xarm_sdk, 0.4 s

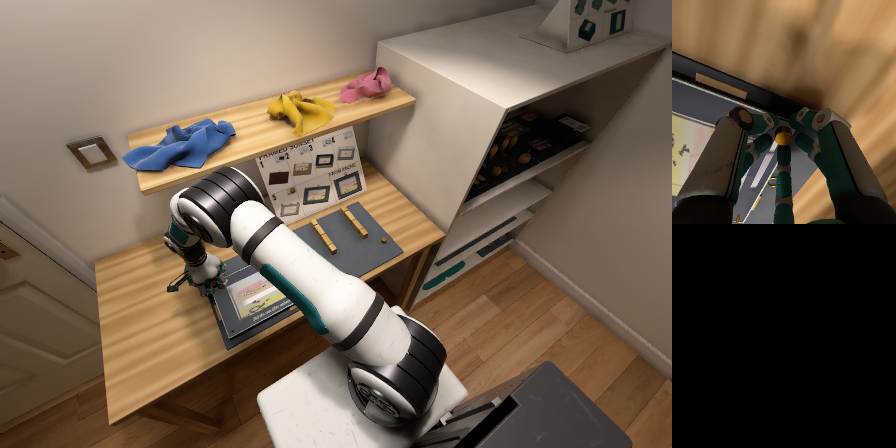R 618 243 43, 0 0 -100, 85 -52 0, 31, tips 0 -23 147, 22 -7 146, 13 19 147, -14 19 147, -22 -7 146. Base. Head -32 50. Camera 9 148 910, 54 -34 -77, -53 -85 0
arm.set_servo_cartesian([618.4, 242.9, 42.9, 179.9, 0.1, 58.6])
arm.set_gripper_position(167)
arm.move_thumb(0.0, -23.5, 146.7)
arm.move_index(21.9, -7.4, 146.4)
arm.move_middle(13.5, 18.7, 146.7)
arm.move_ring(-14.1, 19.4, 146.6)
arm.move_little(-22.2, -6.8, 146.5)
base.move(0.0, 0.0, 0.0)
head.move(-32.0, 50.1)

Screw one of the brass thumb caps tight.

arm.set_servo_cartesian([618.9, 242.4, 44.2, 180.0, 0.1, 107.1])
arm.move_thumb(0.0, -23.5, 146.5)
arm.move_index(21.7, -7.5, 146.5)
arm.move_middle(13.2, 18.5, 146.7)
arm.move_ring(-14.1, 19.9, 146.6)
base.move(-0.1, 0.0, 0.0)
head.move(-31.9, 50.1)
